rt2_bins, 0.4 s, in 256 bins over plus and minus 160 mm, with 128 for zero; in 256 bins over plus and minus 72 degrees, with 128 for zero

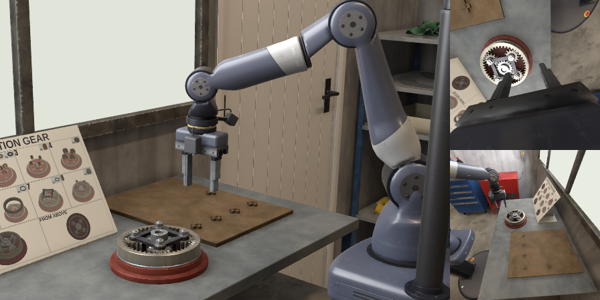R 444 253 206, 0 0 -100, -99 -10 0, 60. Base. Camera -532 1414 673, 60 -76 -25, -78 -62 2

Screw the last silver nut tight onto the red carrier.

1 128 128 128 128 128 128 115 128 128 128
